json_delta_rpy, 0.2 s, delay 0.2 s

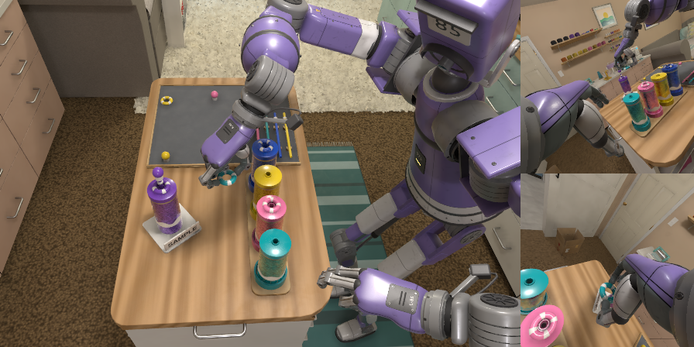R 544 47 231, 0 0 -100, 92 39 0, 21, tips 16 21 106, 17 71 108, 6 43 67, -10 41 59. L 381 321 224, 21 -36 -91, -80 47 -37, 85, tips 15 4 124, 24 -97 125, 7 -97 125, -10 -40 66. Base. Camera 622 542 849, -18 -62 -76, -97 23 5

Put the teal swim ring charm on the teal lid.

{"right": {"position": {"x": -21.3, "y": 36.9, "z": -16.0}, "rotation": {"roll": 0.5, "pitch": 0.1, "yaw": 2.5}, "grip": 0.18}}
